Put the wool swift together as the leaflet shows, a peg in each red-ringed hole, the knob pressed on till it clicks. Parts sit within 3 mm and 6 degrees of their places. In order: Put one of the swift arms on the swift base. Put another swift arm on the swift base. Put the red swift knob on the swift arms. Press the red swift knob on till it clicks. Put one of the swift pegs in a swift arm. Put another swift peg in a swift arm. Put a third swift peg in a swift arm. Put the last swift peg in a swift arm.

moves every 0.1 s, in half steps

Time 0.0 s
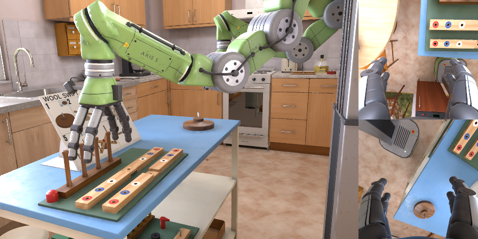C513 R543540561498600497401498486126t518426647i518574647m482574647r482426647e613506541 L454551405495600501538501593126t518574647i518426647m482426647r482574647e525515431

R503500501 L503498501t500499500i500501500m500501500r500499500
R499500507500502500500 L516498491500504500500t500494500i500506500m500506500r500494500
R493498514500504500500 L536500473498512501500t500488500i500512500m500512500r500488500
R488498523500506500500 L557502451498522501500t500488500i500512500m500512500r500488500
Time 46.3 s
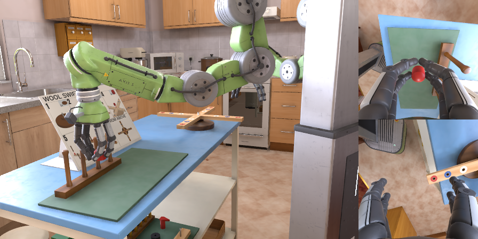C513 R579560606497600499424498565126t518426647i518574647m482574647r482426647e611525541 L438569443502600505407500536000t519508646i518492647m482480650r482521650e510528456

hold
hold
L504500499
hold
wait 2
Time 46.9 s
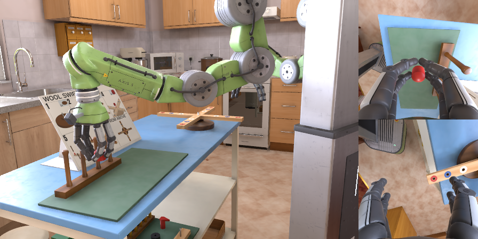C513 R579560606497600499424498565126t518426647i518574647m482574647r482426647e611525541 L438569443502600505407500536000t519508646i518492647m482480650r482521650e510528455

B502497500
B507489500
B514476500
L506496509 B522464500
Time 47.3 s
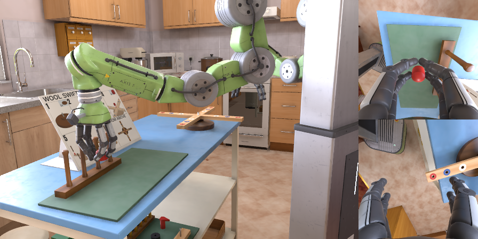C513 R580559609497600500424498565126t518426647i518574647m482574647r482426647e613525546 L440570446502600506407500536000t519508646i518492647m482480650r482521650e512528461

B528455500
B531450500
Le495484497 B532447500
B531448500
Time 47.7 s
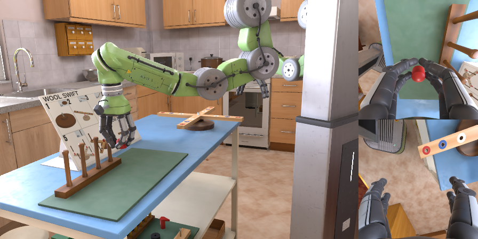C513 R591560634497600499424498565126t518426647i518574647m482574647r482426647e622525568 L450569471502600505407500536000t519508646i518492647m482480650r482521650e521527483

B528453500
B523462499
B517473499
B509485500
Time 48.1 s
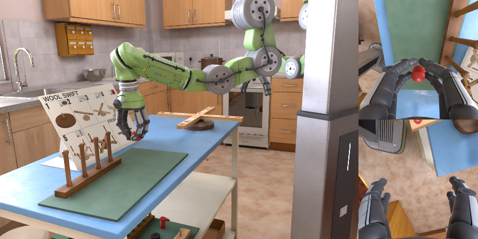C513 R599560652497600499424498565126t518426647i518574647m482574647r482426647e630525586 L458569489502600505407500536000t519508646i518492647m482480650r482521650e529527501

hold
hold
hold
hold
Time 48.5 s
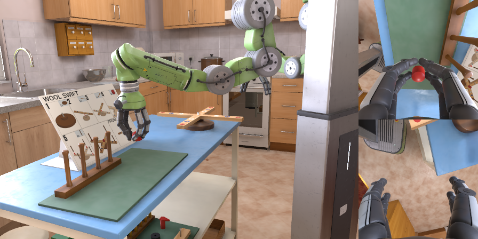C513 R598559651497600500424498565126t518426647i518574647m482574647r482426647e631525587 L458570489502600505407500536000t519508646i518492647m482480650r482521650e530527502

hold
hold
hold
hold
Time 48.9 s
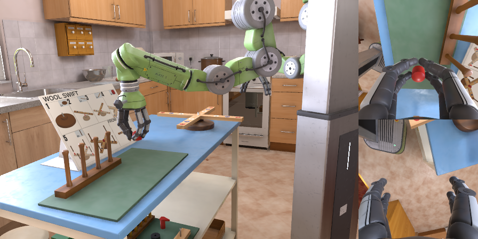C513 R599560652497600499424498565126t518426647i518574647m482574647r482426647e630525587 L458569490502600505407500536000t519508646i518492647m482480650r482521650e529527502

hold
hold
L513498526500496500500e515498510
L525498555500494500500e530500521
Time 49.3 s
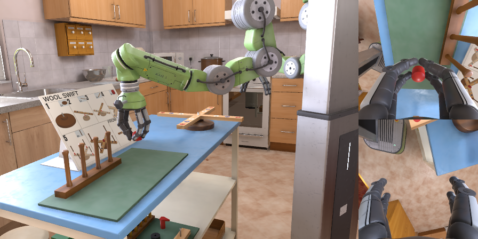C513 R598559652497600500424498565126t518426647i518574647m482574647r482426647e630525587 L459570491502600505406500535000t519508646i518492647m482480650r482521650e531527503

L538498581500490500500
L546498595500488500500
L548498601500486500500
L546498604500486500500
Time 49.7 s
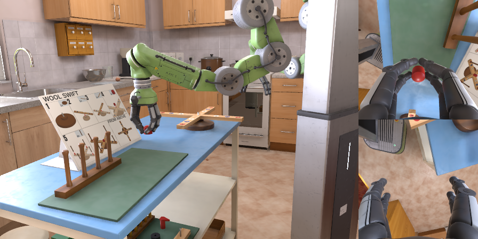C513 R599560652497600499424498565126t518426647i518574647m482574647r482426647e630525587 L467569510501600505404500528000t519508646i518492647m482480650r482521650e540529508

L546500604502486499500
L546500604502486499500
L546498604502486499500
L546498604501486498500
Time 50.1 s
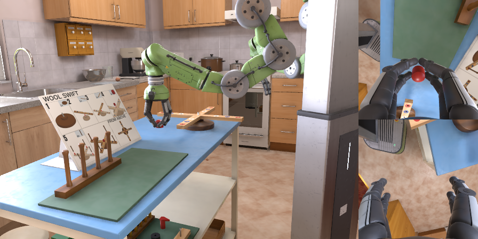C513 R599560652497600499424498565126t518426647i518574647m482574647r482426647e630525587 L477569532500600504402499518000t519508646i518492647m482480650r482521650e547532512

L547498606501486498500
L546498604502486499500
L546498604504486499500
L544498604502486499500
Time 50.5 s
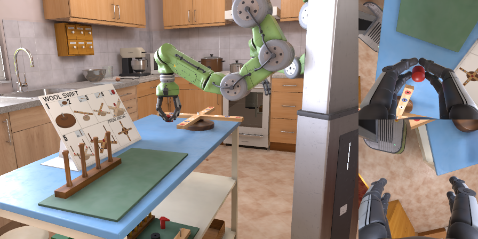C513 R599560652497600499424498565126t518426647i518574647m482574647r482426647e630525587 L486569555500600504400500508000t519508646i518492647m482480650r482521650e548535516

L544498604502488499500
L546498604502488499500
L547498606504486499500
L545498606502486499500
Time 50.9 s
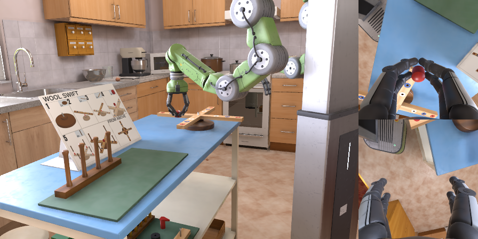C513 R599560652497600499424498565126t518426647i518574647m482574647r482426647e630525587 L496569577500600504400500498000t519508646i518492647m482480650r482521650e545537523

L545498606502486499500
L547496606502486499500
L546496604504486499500
L546496604504486501500
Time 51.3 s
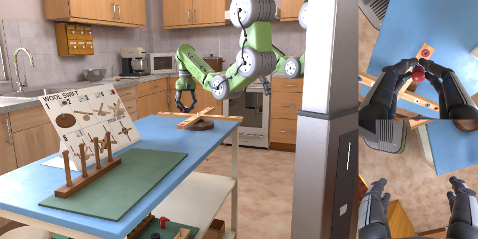C513 R599560652497600500424498565126t518426647i518574647m482574647r482426647e630525587 L505570599499600504401500488000t519508646i518492647m482480650r482521650e543538536

L546496604502486501500
L544496604502486499500
L545496606502486499500
L544498602504486499500
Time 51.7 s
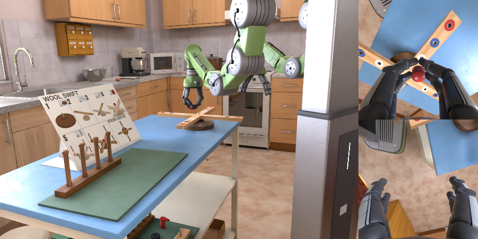C513 R599560652497600500424498565126t518426647i518574647m482574647r482426647e631525587 L515570621499600504402500478000t519508646i518492647m482480650r482521650e542536552

L541504591504488501500
L532514574504490501500
L520524544
L506528515
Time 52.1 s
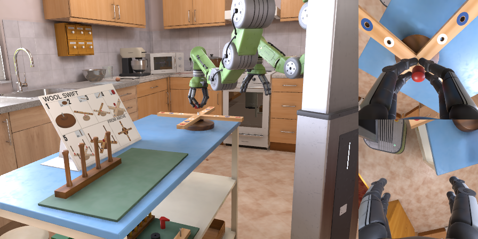C513 R599560652497600499424498565126t518426647i518574647m482574647r482426647e631525587 L521573637498600504404499471000t519508646i518492647m482480650r482521650e544533563

L500518500
L499504496502500499500
hold
hold
